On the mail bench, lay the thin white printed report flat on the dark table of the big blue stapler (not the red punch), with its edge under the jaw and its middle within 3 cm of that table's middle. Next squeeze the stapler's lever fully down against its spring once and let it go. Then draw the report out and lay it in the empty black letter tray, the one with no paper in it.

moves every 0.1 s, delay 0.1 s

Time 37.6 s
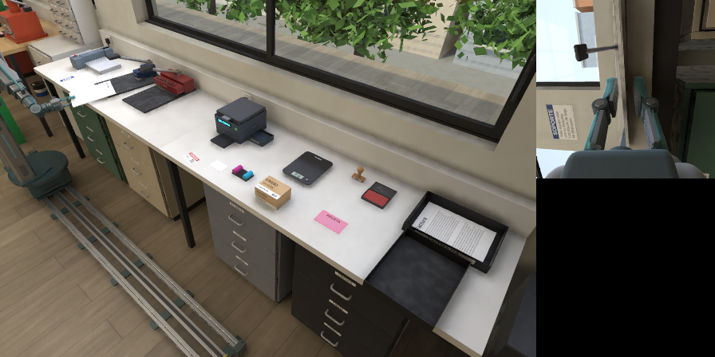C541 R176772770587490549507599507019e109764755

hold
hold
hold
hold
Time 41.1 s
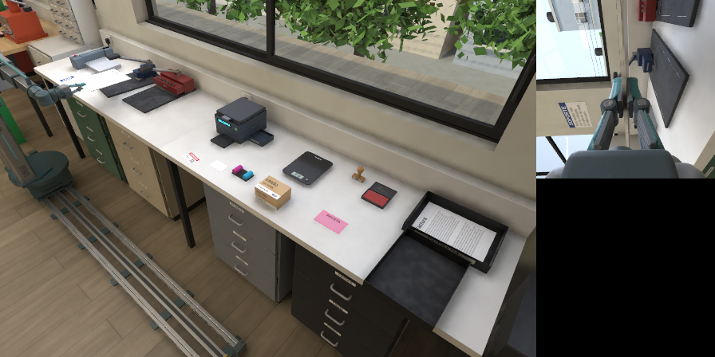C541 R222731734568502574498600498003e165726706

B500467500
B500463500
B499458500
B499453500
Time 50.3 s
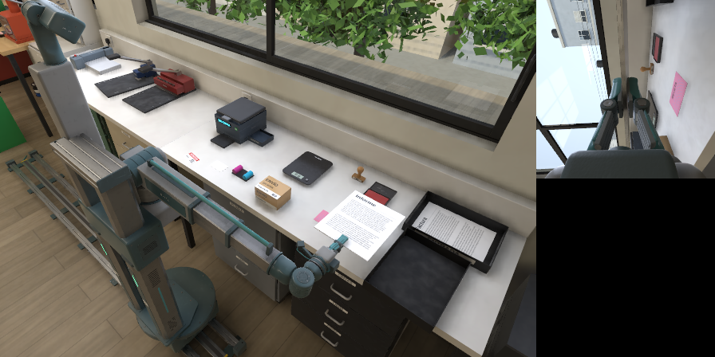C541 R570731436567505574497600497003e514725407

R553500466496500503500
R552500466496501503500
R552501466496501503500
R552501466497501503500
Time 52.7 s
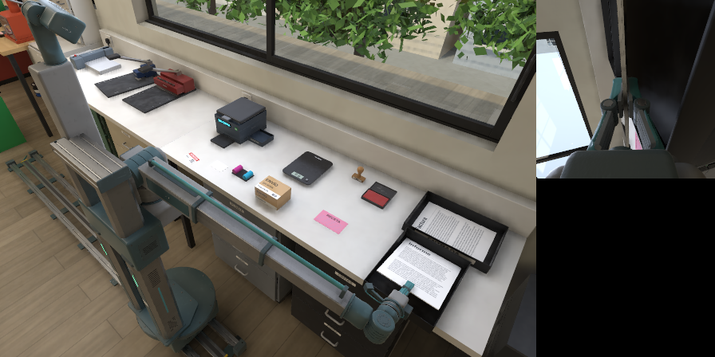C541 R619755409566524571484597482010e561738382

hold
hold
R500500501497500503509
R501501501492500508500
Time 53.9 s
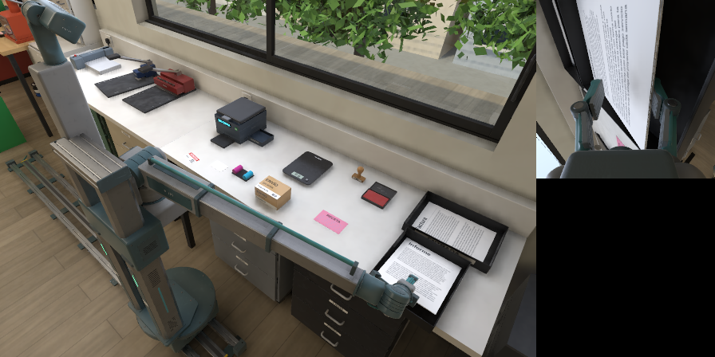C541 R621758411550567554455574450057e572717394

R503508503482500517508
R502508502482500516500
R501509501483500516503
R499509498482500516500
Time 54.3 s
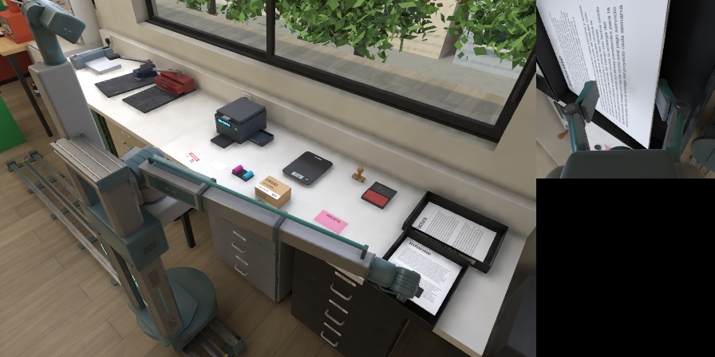C541 R622761412535585538443552437070e581711403

R497509497482500517500
R495508495482500517500
R495507495485500514500
hold
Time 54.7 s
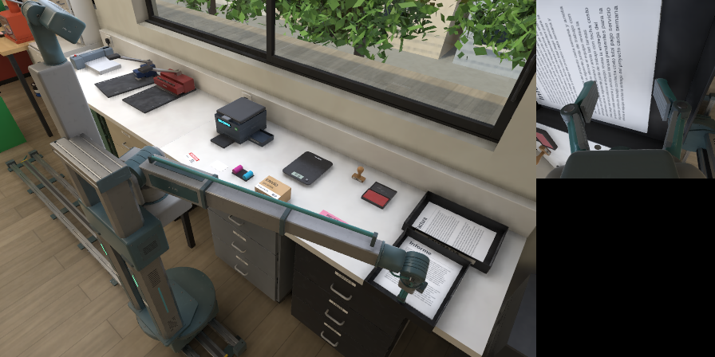C541 R621764411518596519435526429070e589709411

hold
hold
hold
hold
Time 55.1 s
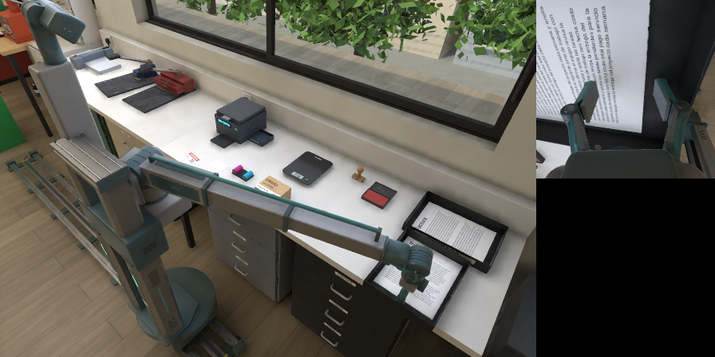C541 R620765410513598514434519427070e590709413

hold
R500485500
R500468500500500500511
R499450499
R498442498500500500526
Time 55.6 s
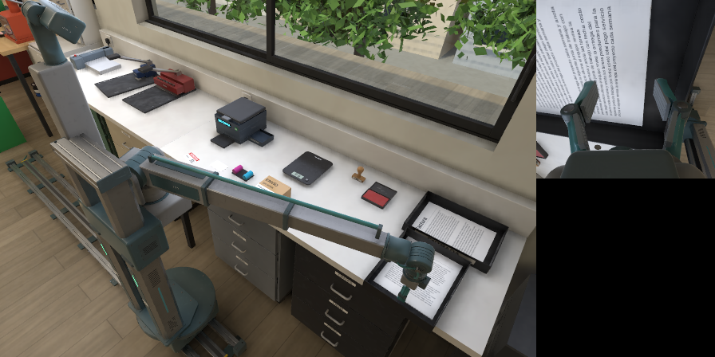C541 R620756410513598514434519427070e590701413

R497436497
R497436496
R497453497
R498475498
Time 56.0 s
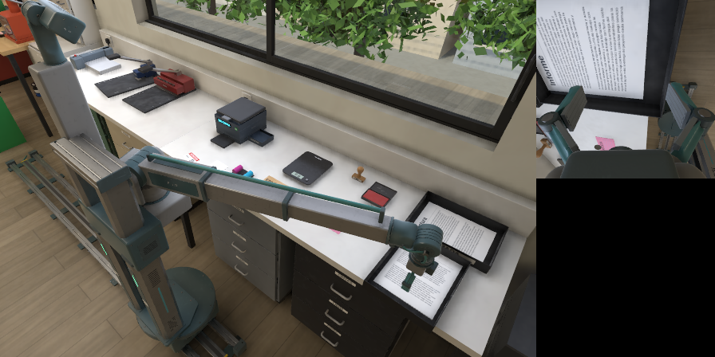C541 R619735409513598514434519427096e589682412

hold
hold
hold
hold
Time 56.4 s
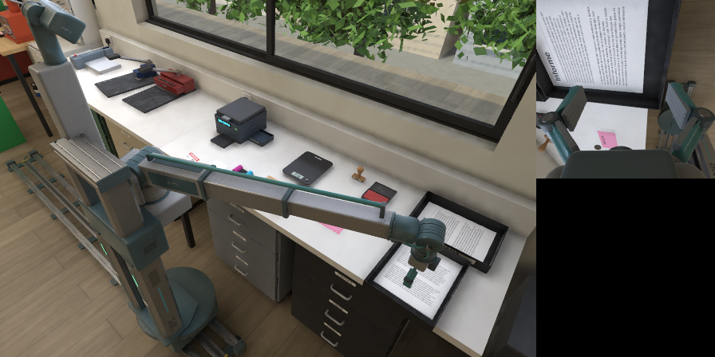C541 R619734409513598514434519427096e589681411

hold
hold
hold
hold
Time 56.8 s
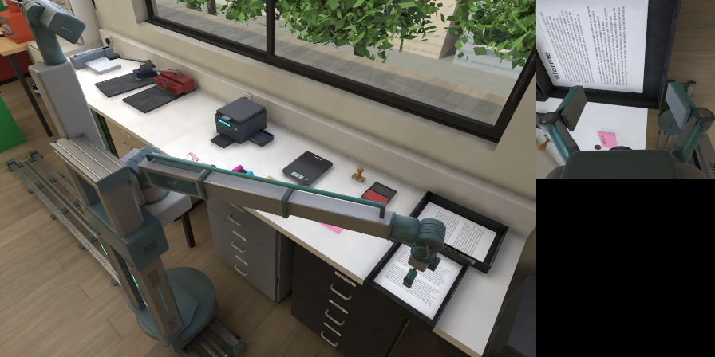C541 R619734409513598514434519427096e589681411

hold
hold
hold
hold
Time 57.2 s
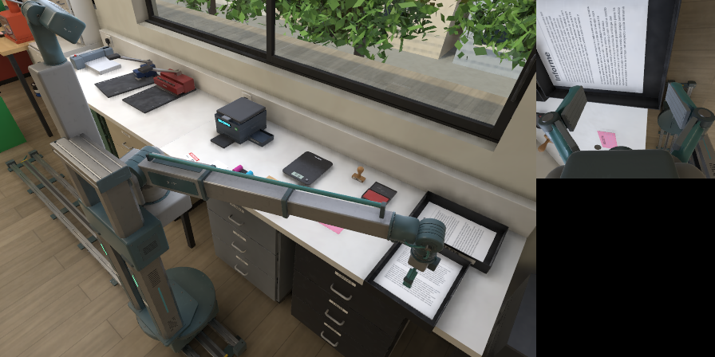C541 R619734409513598514434519427096e589681411

done
